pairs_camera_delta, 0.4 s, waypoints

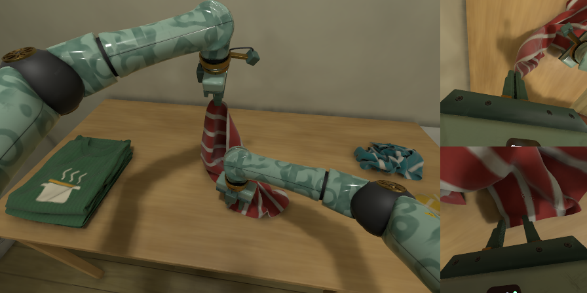R 47 188 639, 0 70 71, 90 31 -30, 36. L -6 -132 549, 4 46 89, -13 88 -45, 2. Base. Head 8 45. Camera 1408, 0 -71 -71

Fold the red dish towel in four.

R: position x=+0 y=+7 z=+7 rotation rx=+0.0 ry=+0.1 rz=+0.1 | L: position x=+0 y=+0 z=+0 grip=+1 | base forward=+0 left=+0 turn_left=+0.0
